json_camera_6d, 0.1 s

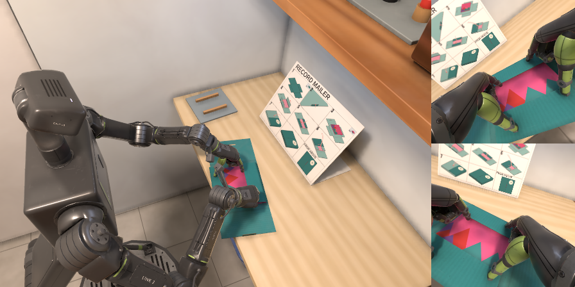R 103 196 1213, -7 34 94, 97 -21 14, 76, tips 15 -17 121, 16 105 124, 6 43 74, -10 40 66, -22 39 60. L 56 111 1284, 5 76 64, -98 16 -13, 66, tips 15 11 123, 15 -97 126, 6 -43 73, -9 -40 64, -21 -39 58. Base. Camera 1062, -1 -66 -75
{"right": {"position": [0.103, 0.196, 1.213], "rotation": [-0.241, -0.919, 0.311, 0.968, -0.205, 0.142], "gripper": 0.076, "thumb": [0.015, -0.017, 0.121], "index": [0.016, 0.105, 0.124], "middle": [0.006, 0.043, 0.074], "ring": [-0.010, 0.040, 0.066], "little": [-0.022, 0.039, 0.060]}, "left": {"position": [0.056, 0.111, 1.284], "rotation": [0.202, 0.624, -0.755, -0.978, 0.165, -0.126], "gripper": 0.066, "thumb": [0.015, 0.011, 0.123], "index": [0.015, -0.097, 0.126], "middle": [0.006, -0.043, 0.073], "ring": [-0.009, -0.040, 0.064], "little": [-0.021, -0.039, 0.058]}, "base": [0.000, 0.000, 0.000]}

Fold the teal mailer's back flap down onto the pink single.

{"right": {"position": [0.103, 0.197, 1.213], "rotation": [-0.241, -0.919, 0.312, 0.968, -0.204, 0.147], "gripper": 0.075, "thumb": [0.016, -0.016, 0.121], "index": [0.016, 0.106, 0.124], "middle": [0.006, 0.043, 0.074], "ring": [-0.010, 0.040, 0.066], "little": [-0.021, 0.039, 0.060]}, "left": {"position": [0.057, 0.104, 1.277], "rotation": [0.202, 0.623, -0.756, -0.978, 0.173, -0.118], "gripper": 0.075, "thumb": [0.016, 0.014, 0.122], "index": [0.015, -0.107, 0.123], "middle": [0.006, -0.043, 0.074], "ring": [-0.010, -0.040, 0.065], "little": [-0.021, -0.039, 0.059]}, "base": [0.000, 0.000, 0.000]}
